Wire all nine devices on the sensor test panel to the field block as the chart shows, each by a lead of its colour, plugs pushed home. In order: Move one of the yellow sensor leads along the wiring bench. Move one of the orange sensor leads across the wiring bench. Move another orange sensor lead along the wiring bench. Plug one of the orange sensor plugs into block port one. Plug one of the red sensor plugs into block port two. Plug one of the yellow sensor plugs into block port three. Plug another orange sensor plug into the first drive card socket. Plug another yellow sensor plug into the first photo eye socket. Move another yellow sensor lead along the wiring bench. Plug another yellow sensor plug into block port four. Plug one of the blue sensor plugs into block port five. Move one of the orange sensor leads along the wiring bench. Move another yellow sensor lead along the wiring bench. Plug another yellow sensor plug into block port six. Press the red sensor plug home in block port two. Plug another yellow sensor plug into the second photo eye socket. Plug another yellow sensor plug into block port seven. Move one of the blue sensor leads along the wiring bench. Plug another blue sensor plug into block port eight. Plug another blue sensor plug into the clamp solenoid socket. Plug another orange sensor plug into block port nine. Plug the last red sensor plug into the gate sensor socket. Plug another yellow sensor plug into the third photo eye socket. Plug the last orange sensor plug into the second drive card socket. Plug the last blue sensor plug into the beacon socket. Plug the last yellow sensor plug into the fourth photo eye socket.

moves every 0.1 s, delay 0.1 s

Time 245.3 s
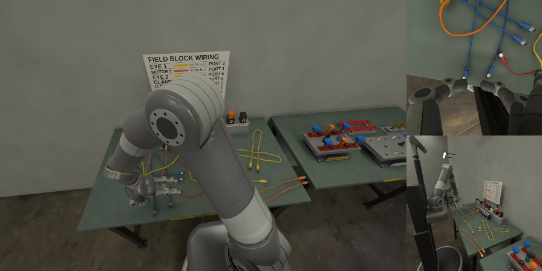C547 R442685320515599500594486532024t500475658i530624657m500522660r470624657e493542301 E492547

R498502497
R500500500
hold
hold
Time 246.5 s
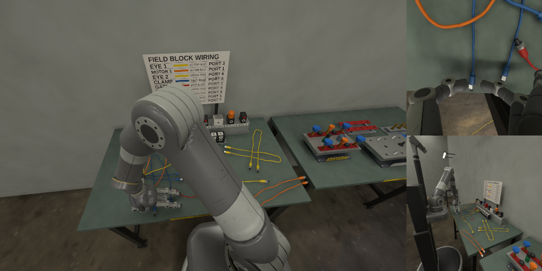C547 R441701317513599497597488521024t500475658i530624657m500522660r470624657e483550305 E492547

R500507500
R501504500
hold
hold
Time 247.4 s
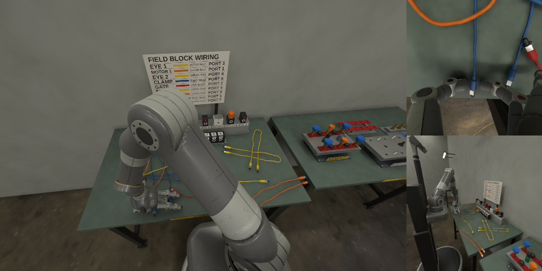C547 R440704317512599497597489521015t500479657i530624657m500518660r470624657e482551306 E492547

Rt500503500m500495500
Rt500503500m500495500
Rt500501499m500496498
Rt500506496i500495505m500488492r500495505
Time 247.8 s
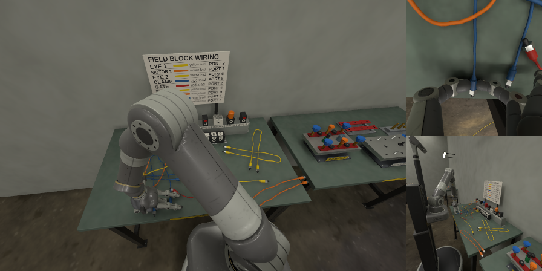C547 R440704317512599497597489521009t500481658i530624657m500514661r470624657e482551306 E492547

R500501500t500511493i500493506m500481487r500493506
Rt500512493i500493506m500479486r500493506
Rt500513493i500492506m500479487r500492506
Ri500492506m500479487r500492506
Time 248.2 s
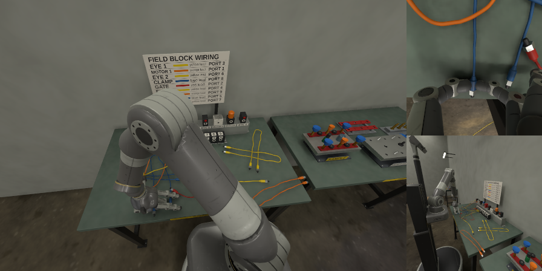C547 R440704317513599497597488521006t500483656i530619662m500512659r470619662e481551306 E492547

Ri500492506r500492506
Rt500513493i500492505r500492505
Ri500492505r500492505
R500495500
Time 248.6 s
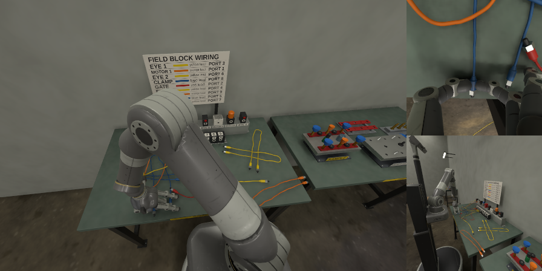C547 R440704317513599497597488521005t500483657i530608670m500512659r470608670e481551306 E492547

R501488501i500493504r500494504
R501477505500495499500
R501466511500489498500
R501458521501481497500i500497501r500500499e522484496
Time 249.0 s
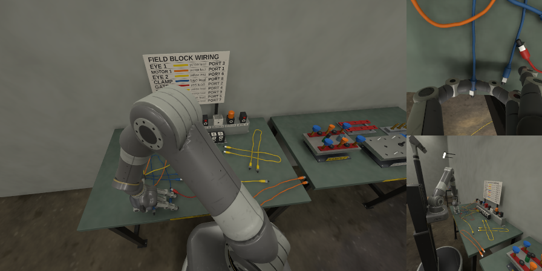C547 R441696318514599498596487526005t500483657i530601674m500512659r470601674e487546303 E492547

R501454529502473496500e523485495
R501451533503468495500i500497501r500501499e522485492
R501451534503467495500i500496501r500496502
R501451535504467495500
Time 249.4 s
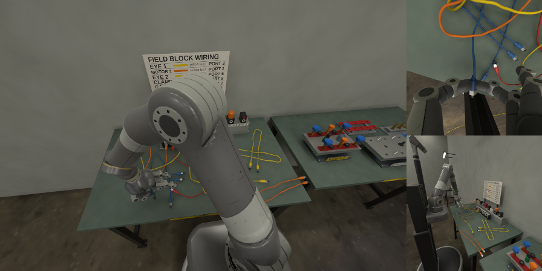C547 R441678329517598507580482558005t500483657i530598675m500512659r470601673e495540301 E492547

R502451535504466496500
R502452534505466497500
R504457534505466497500r500498501
R510473534506465498500
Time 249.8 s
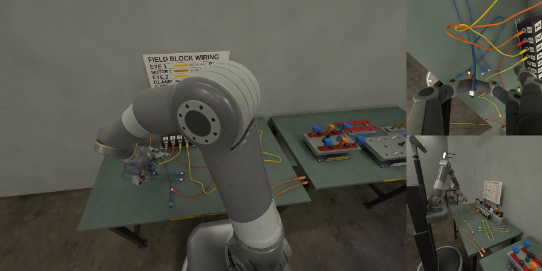C547 R442654347514596524533473590005t500483657i530594676m500512659r470597676e508533294 E492547

R517491533506465499500
R526510532506464500500
R531524530506463501500
R529526526505467502500
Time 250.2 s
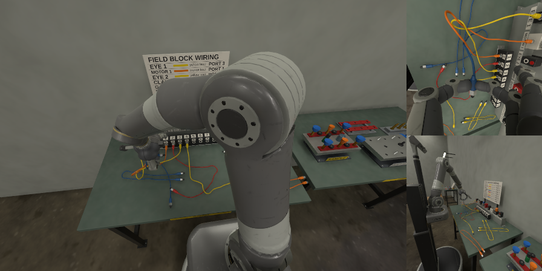C547 R451653362498593535480465591005t500483657i530594676m500512659r470596676e517530291 E492547

R524522521504473503500
R522520519504476503500
R520518516503480502500
R516515513502483502500
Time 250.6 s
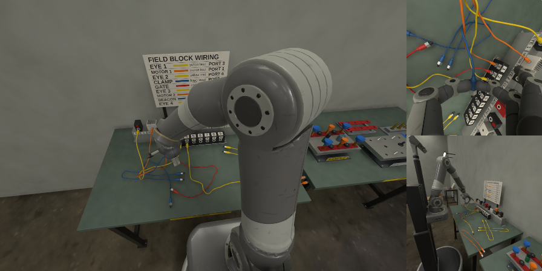C547 R461663372480591537446459573005t500483657i530594676m500512659r470596676e524530296 E492547

R514513512501485502500e518506520
R514513512501486502500e522507522
R513513512502485502500e528510526
R514513512501485503500e535513529
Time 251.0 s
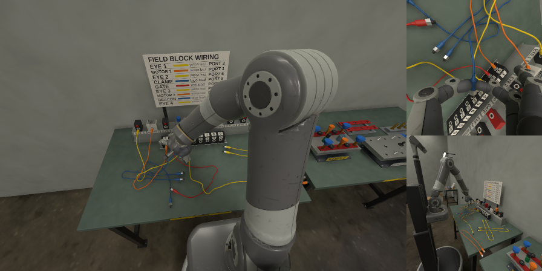C547 R467669377470589533431456557005t500483657i530594676m500512659r470596676e533534306 E492547

R514513512501485503500
R514513513501484503500
R514513513501484503500e545525529
R515513514501484503500e542527525
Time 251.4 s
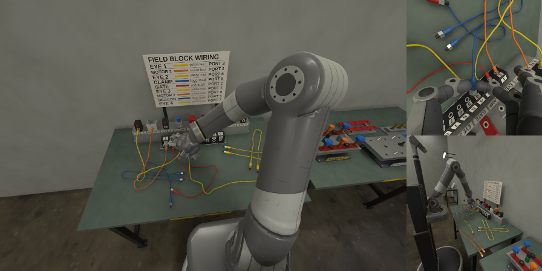C547 R473675382459588526421452538005t500483657i530594676m500512659r470596676e552543319 E492547

R516515515501481503500e547535527
R519518518501478503500e550543528
R522520520501477504500e548549527
R519523523500478505500e542555526
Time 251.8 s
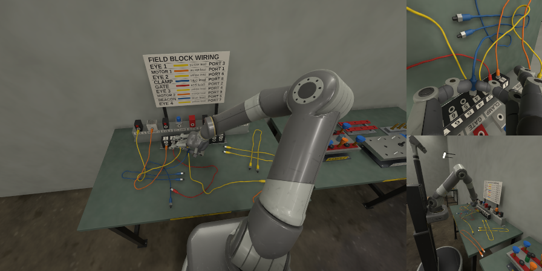C547 R479681388451586515416449516005t500483657i530594676m500512659r470596676e567555328 E492547

R516525526500480506500e532558526
R510525526499487505500e520551522
R503521523499495505500e510540518
R498515517500499504500e503526512
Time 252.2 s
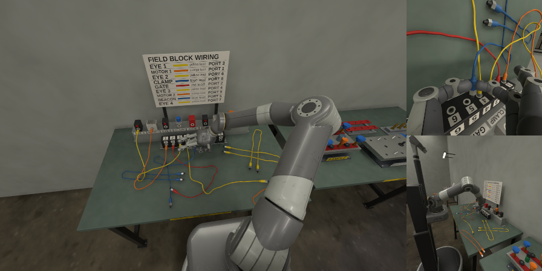C547 R486692400441581499420441491005t500483657i530594676m500512659r470596676e582583340 E492547

R498510511e501515507
R499506505e500508504
R500502502e500502501
Re499499500
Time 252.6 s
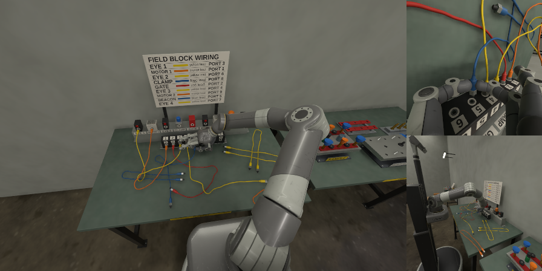C547 R486696404439579499421439491005t500483657i530594676m500512659r470596676e583588343 E492547

R500499500
hold
R500499501
R500498503498499500500
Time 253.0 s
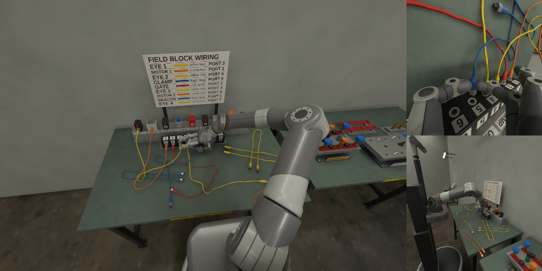C547 R486696404439579499421439491005t500483657i530594676m500512659r470596676e583588342 E492547

R500498506497498500500
R499499507498498500500
R499500507499499500500
R499500506499500500500
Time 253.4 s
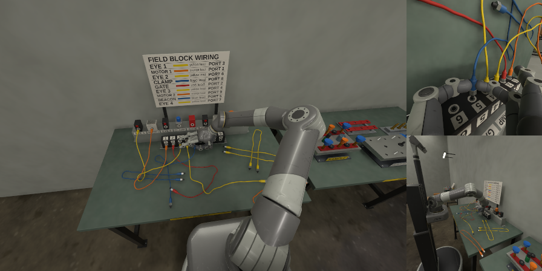C547 R486695407439579495422439491005t500483657i530594676m500512659r470596676e581590344 E492547

R498501506
R498501507
R499500508
R499499509
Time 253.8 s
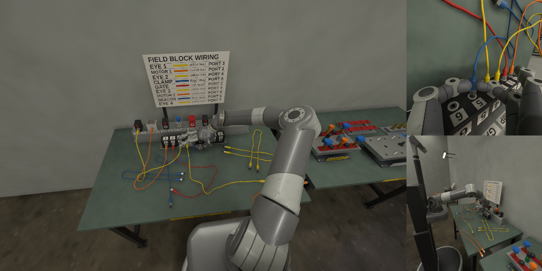C547 R485696409439579494422439492005t500483657i530594676m500512659r470596676e579591346 E492547

R499499510
R499499511
hold
R499499507
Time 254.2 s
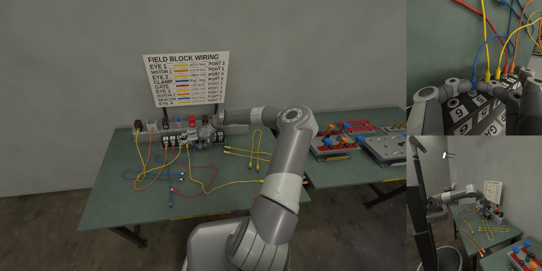C547 R485696411439579494422438492005t500483657i530594676m500511659r470596676e578592347 E492547

hold
hold
R499499504
R500499501t500510495m500483491
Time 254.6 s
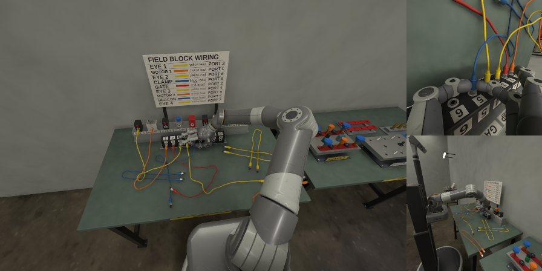C547 R485696411439579494422438492005t500483657i530594676m500511659r470596676e578592347 E492547

R500499500t500503498m500494497
Rt500499500m500501500
Rt500498500m500502500
R499500500t500497500m500503500
Rt500496500m500504500
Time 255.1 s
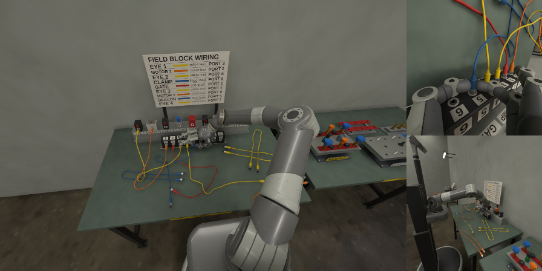C547 R485696411439579495422439492010t500481657i530594676m500514660r470596676e579591346 E492547

Rt500492500i500514493m500509500r500514492
Ri500520489r500517490
R500500500t500497500r500516490
Ri500517488r500516489
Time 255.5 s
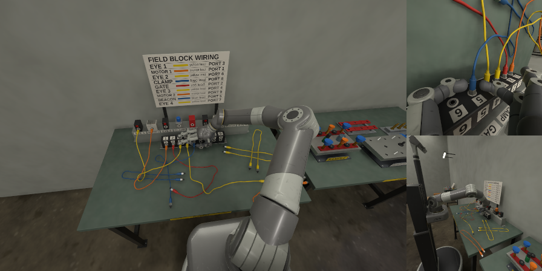C547 R485696411439579495422439492024t500474657i530611667m500522660r470611668e579591346 E492547

Rt500501501i500511492r500513490
Ri500509493
Ri500505496r500503497
R502498498r500505496
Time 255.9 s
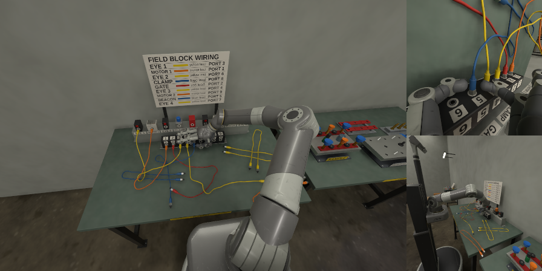C547 R485696411439579494422439492024t500475658i530623658m500522660r470621661e579591346 E492547

R504495495
R507489489500500498500r500504497
R508483483500500496500r500501499
R506477478501500494500
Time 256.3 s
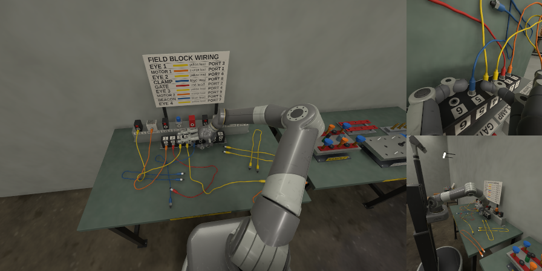C547 R488691406441581495420441492024t500475658i530625657m500522660r470625657e580585342 E492547

R505475476501500492500
R503480480500500493500
R501487487500499495500r500502498
R501494494500499497500
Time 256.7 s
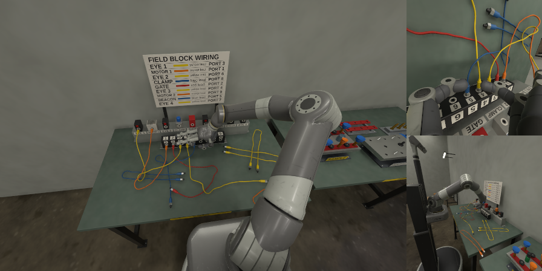C547 R489683398450586496414449491024t500475658i530625657m500522660r470623659e577570336 E492547

R500498498
Rr500503497
hold
B499500500
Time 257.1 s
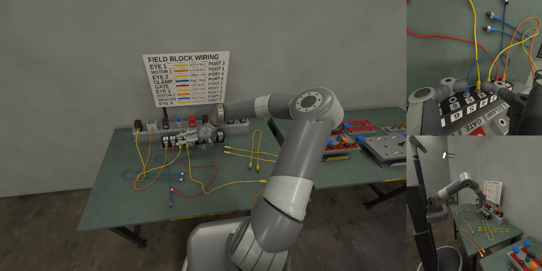C547 R489682397450587496414450491024t500475658i530625657m500522660r470622659e576569335 E492547

B492500500
B478500500
B463500500
B453500500
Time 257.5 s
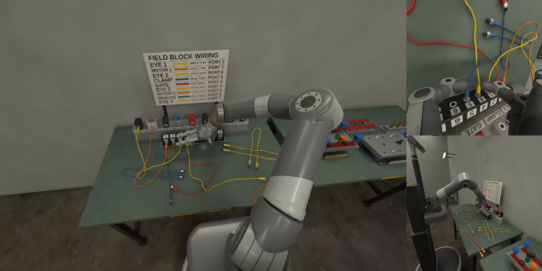C547 R489682397450587495414450491024t500475658i530625657m500522660r470622659e576569335 E492547

B447500500
B446500500
B450500500
B459500499
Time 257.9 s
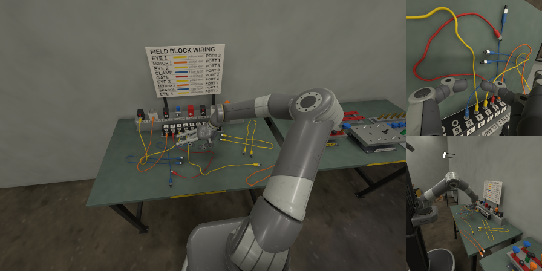C547 R489682397450587496414450491024t500475658i530625657m500522660r470622659e576569336 E492547

B471500499
B486500500
hold
hold
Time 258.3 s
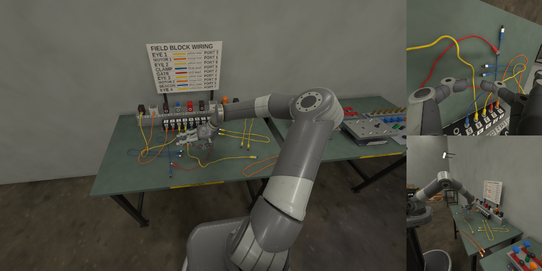C547 R489682397450587496414450491024t500475658i530625657m500522660r470622659e576569335 E492547

hold
hold
R508497498500504499500
R518494496500509497500
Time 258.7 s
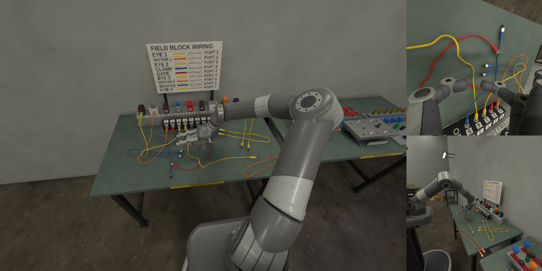C547 R491682396451587497413451493024t500475658i530625657m500523660r470622659e577568334 E492547

R532489491501514495500
R544487488501519494500
R551489487500523493500
R554492487499525492500
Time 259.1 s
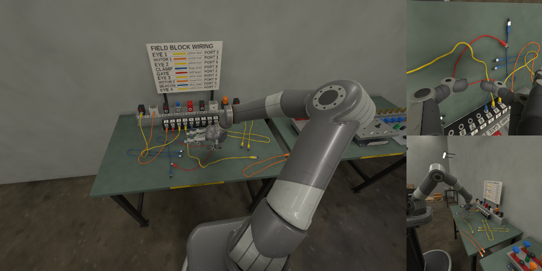C547 R509677392460591511411459518024t500475658i530625657m500523660r470622659e576553319 E492547

R555496487498525492500
R556499486497525492500
R556500486496525492500
R555501486495525492500
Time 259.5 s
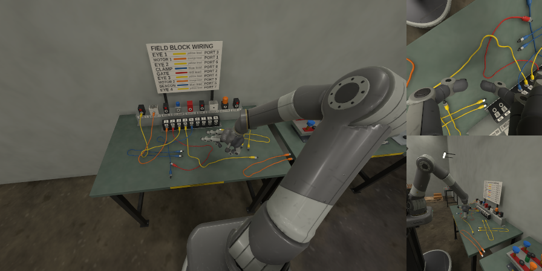C547 R534676386477595519421470553024t500475658i530625657m500523660r470622659e569541305 E492547

R554506487495525492500
R553511487495524493500
R550517488494522494500
R545520489494520494500
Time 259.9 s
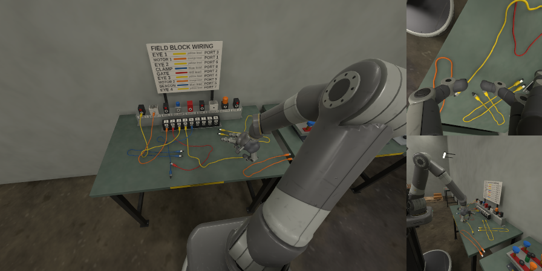C547 R558681380493598517444481581024t500475658i530625657m500523660r470622659e564538304 E492547

R533517493496515495500
R521511496497509497500
R510505497498504498500
hold
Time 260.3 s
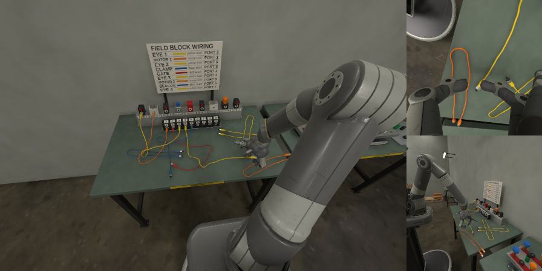C547 R569686377499599513458488590024t500475658i530625657m500523660r470622659e564540307 E492547

hold
hold
hold
R499508500500498500500t500501499m500498499r500502498
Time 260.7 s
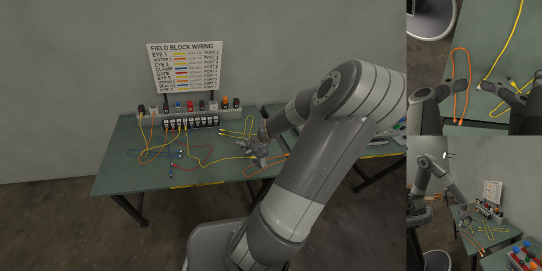C547 R569686377500599513458488590024t500475658i530625657m500523660r470622659e564540307 E492547

R497517498500495500500t500504498i500496504m500494498r500500499
R496527497500492500500t500502499i500499500m500498499r500502498
R495532497500491500500t500505498i500496503m500493497r500501499
R496530497501492500500t500500501i500502498m500500501r500505495
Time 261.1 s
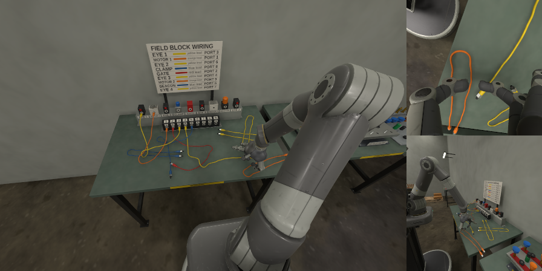C547 R568695376498599513450488586018t500477657i530622659m500519658r470619662e566543312 E492547

R497523498501495500500t500503499i500497502m500495499r500502498
R499514499t500499501i500503498m500504502r500505496
R500507500m500504502
R500503500500500500500r500505496
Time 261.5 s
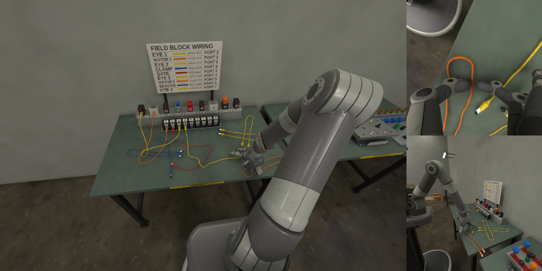C547 R567704376498599513444488582017t500479657i530624657m500519659r470621661e568549319 E492547

Rt500498501m500502501r500505496
Rr500503497
Rt500504501m500496500
Rm500495500
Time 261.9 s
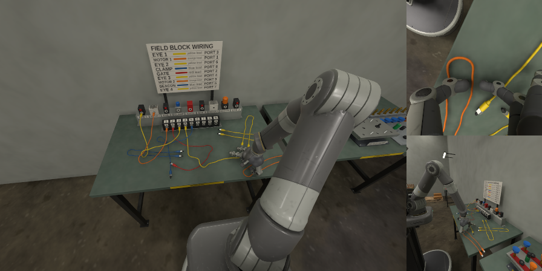C547 R567704376498599513444488582018t500479657i530625657m500520660r470623659e568549320 E492547

Rm500495500r500502498
Rt500504501m500495500
Rm500495500
Rt500504500m500495500
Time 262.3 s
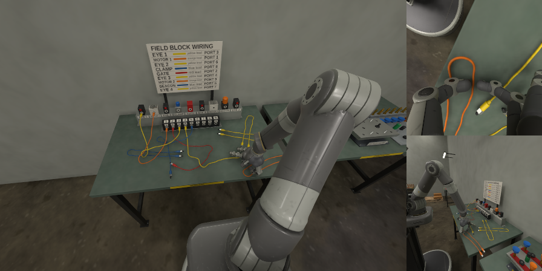C547 R567704375498599512444489582009t500482658i530625657m500514660r470622660e568549319 E492547

Rt500504500m500495500
Rt500504500m500495500
Rt500504500m500495500
Rt500504500m500495500
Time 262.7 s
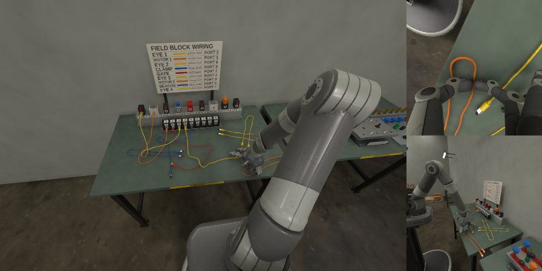C547 R567704376498599513444488582000t500485658i530625657m500508660r470622660e568549319 E492547

Rt500504500m500495500
Rt500505500
Rt500501499m500499499
Rt500506496i500498502m500490494r500501499
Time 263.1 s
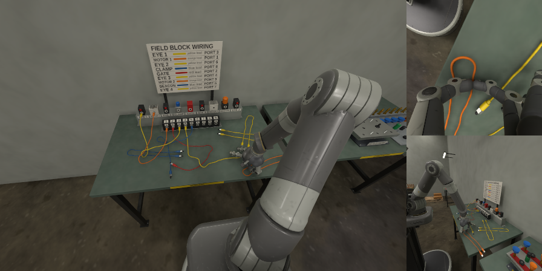C547 R567704376498599513444488582000t500487659i530625657m500506661r470622660e568549319 E492547

R499502500t500511493i500494505m500482488r500498502
R499499500502500501500t500515490i500491508m500476483r500494505
R499495500503500502500i500492507r500492506
R500490500505500504500i500492506r500491506
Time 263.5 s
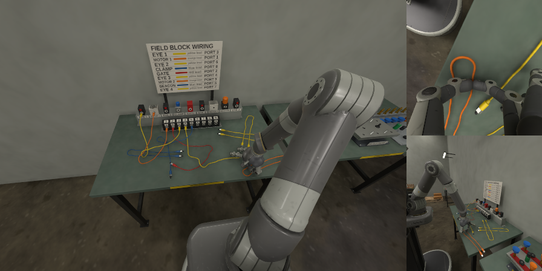C547 R566703376497599515444486582000t500486659i530617664m500505660r470616664e569548317 E492547

R501486500506500505500t500516490i500492506r500493505
R501487500505500504500i500494504r500492505
R500492500504500503500r500492505
R499497500m500476483
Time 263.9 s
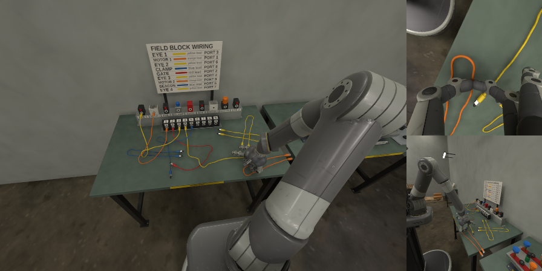C547 R566698376491597522445476580000t500487659i530608670m500506661r470606671e575546310 E492547

R500499500i500497502r500495503
Rt500516489i500495503r500496502
Ri500496502m500476482
Rr500498501
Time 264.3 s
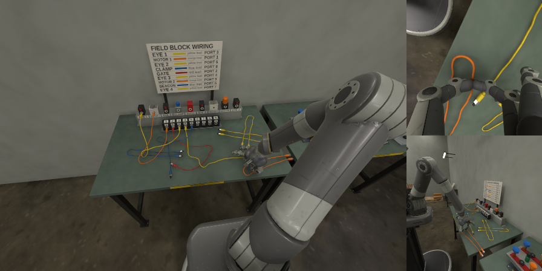C547 R566698376491597523445476580000t500487659i530604673m500505661r470600674e576546309 E492547

Ri500498501r500497501
Ri500496502
hold
Rr500497501
R497500500i500497501
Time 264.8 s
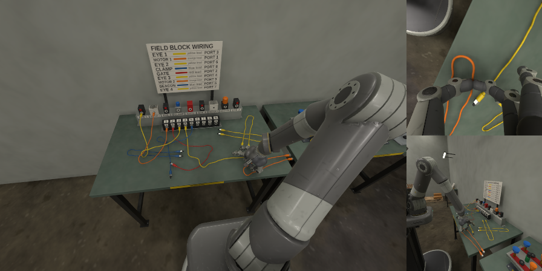C547 R566698376491597523445476580000t500487659i530600674m500505661r470597676e576546309 E492547

R493500499500502500500
R486500499500503500500i500497501
R478499499499505499500i500497501
R472499498499506499500
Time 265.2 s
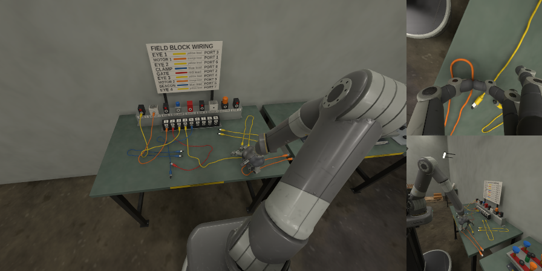C547 R560698376492597523449476583000t500487659i530596676m500505661r470595676e569544312 E492547

R467500498499507499500
R467500498499508499500
R466500498499508499500
R468501498498506499500
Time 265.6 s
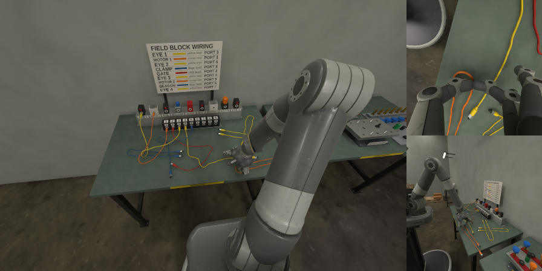C547 R546698375496597522459478589000t500487659i530595676m500505661r470595676e552541316 E492547

R472505498497505499500
R477508499497504499500
R483511499496502498500
R489511499496501498500
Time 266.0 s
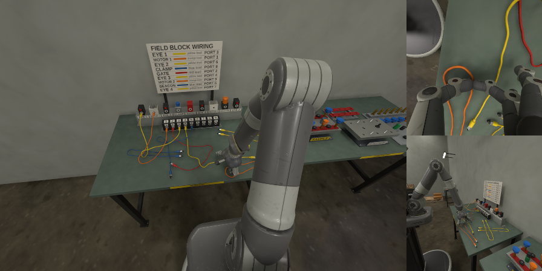C547 R536701374499598517464483592000t500487659i530595676m500505661r470595676e541543322 E492547

R493508500
R497505499499499500500
hold
R500500500500500500500
